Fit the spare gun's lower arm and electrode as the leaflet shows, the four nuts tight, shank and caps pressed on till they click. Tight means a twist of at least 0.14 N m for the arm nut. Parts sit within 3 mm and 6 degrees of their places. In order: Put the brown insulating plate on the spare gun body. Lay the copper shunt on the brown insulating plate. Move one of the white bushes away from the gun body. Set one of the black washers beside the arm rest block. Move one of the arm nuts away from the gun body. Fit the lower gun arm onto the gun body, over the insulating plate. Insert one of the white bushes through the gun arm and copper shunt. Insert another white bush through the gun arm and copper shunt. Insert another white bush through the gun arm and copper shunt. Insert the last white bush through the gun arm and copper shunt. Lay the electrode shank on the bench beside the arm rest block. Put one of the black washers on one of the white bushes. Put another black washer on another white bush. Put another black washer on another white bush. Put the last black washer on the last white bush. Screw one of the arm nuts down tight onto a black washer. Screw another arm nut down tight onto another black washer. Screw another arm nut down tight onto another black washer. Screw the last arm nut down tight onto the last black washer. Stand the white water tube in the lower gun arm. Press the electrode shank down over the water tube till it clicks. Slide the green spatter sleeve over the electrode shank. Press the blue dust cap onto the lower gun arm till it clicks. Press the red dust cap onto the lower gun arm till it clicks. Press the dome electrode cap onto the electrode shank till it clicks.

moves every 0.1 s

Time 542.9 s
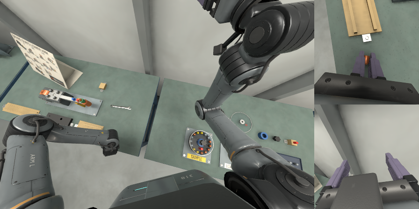C571 R537541347480514597598500521094e559622286 L408705257453582533558501582015e392592258

L498486501499498498500e480492485
L491480507496493494500e465475473
L487476514493487488500e454463458
L484472521491483482500e452465442
L484471524491480478500e459476437
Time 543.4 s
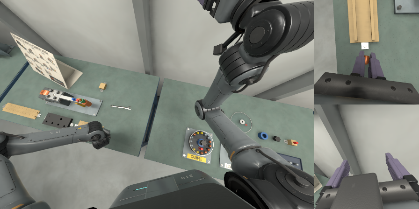C571 R537540347480514597598500521094e559622286 L403693262463591517542501591015e373579240

L482471526492478477500e471484446
L481472527494478476500e483484461
L482472528496479476500
L483472528498479476500
L484473529500478476500
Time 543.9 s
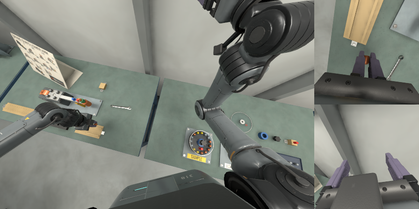C571 R537541347480514597598500521094e559622286 L393678277504600500503500600015e363571220

L483474530502478476500
L483475531504478476500
L482475531506478476500
L482475532508479477500
L481476533510479478500
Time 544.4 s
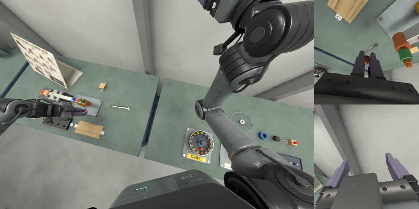C571 R537541347480514597598500521094e559622286 L383663294545588518462500592015e361571213

L480478534512478479500
L479481534513478480500
L480488531514481483500
L483495526513484486500
L490504515508489492500
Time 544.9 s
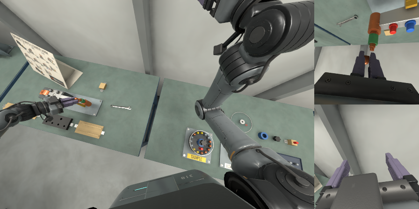C571 R537541347480514597598500521094e559622286 L372655312558560555431500572015e361577208

L497510505503495497500
L500508501
hold
L501501500
hold
hold
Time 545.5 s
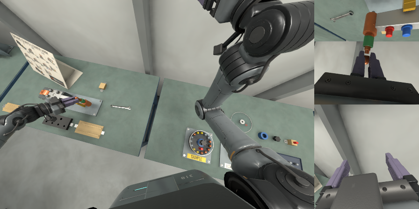C571 R537540347480514597598500521094e559622286 L372658313557557559428500569015e361579207

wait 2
L501501501
L501503501
L500504501501500500500
L500504500
L500504500
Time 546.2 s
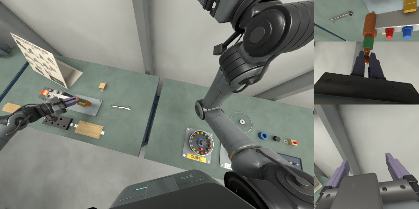C571 R537541347480514597598500521094e559622286 L372659313557557559428500569015e361579208

L500504500
L500505500
hold
L500504500
L500504500499500501500
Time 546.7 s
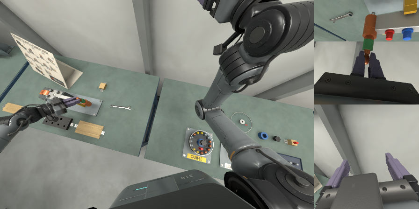C571 R537541347480514597598500521094e559622286 L372660313557556560428500570015e362580208

hold
hold
L500505500
L500506500
L500507500
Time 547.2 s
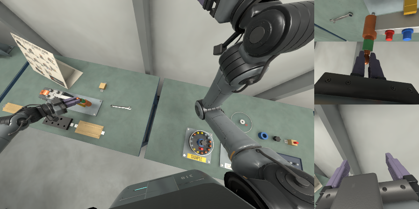C571 R537541347480514597598500521094e559622286 L372660313558556559429500570015e362580209

L500508500
L500509500
L500508500
L500508500
L500509500
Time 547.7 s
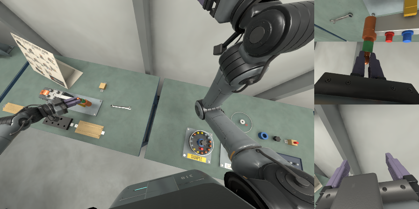C571 R537541347480514597598500521094e559622286 L372661313558556559429500570015e362581209

hold
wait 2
L500506500
L500503500
L500502500
L500501500
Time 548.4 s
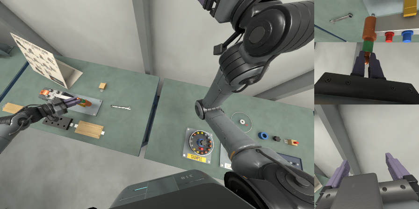C571 R537540347480514597598500521094e559622286 L372661313557557559428500570015e362581209

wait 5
L500501500500500500510
L500501500500500500508
hold
hold
L500501500
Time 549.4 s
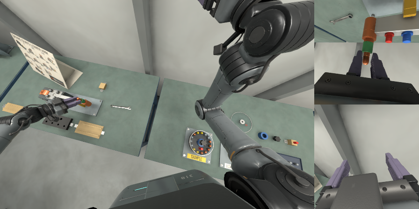C571 R537540347480514597598500521094e559622286 L372662313557557559428500570024e362581209

hold
L500497501500500500508
L500494500
L500491500
L500487500
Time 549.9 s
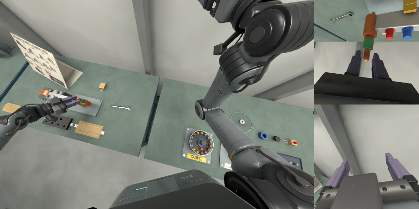C571 R537540347480514597598500521094e559622286 L372659313557557559428500570031e362580208

L500479500
L500468500e497483491
L500460501e498481489
L500457501e498487489
L501464500
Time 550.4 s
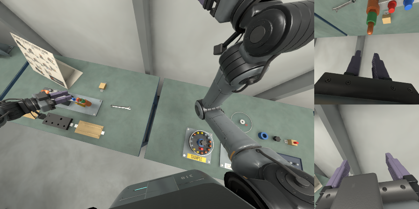C571 R537540347480514597598500521094e559622286 L372639313557557559428499570031e360572203

L501474500
L500486500
L500494500
hold
hold
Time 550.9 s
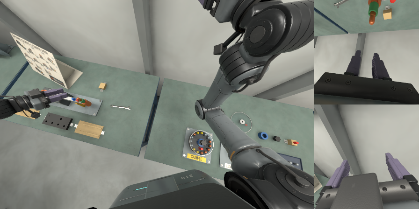C571 R537540347480514597598500521094e559622286 L372634313557557559428500570031e360571201

hold
hold
hold
hold
hold
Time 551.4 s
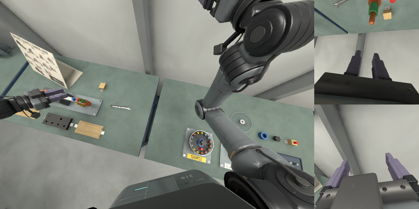C571 R537540347480514597598500521094e559622286 L372634313557557559428500570031e360571201

done
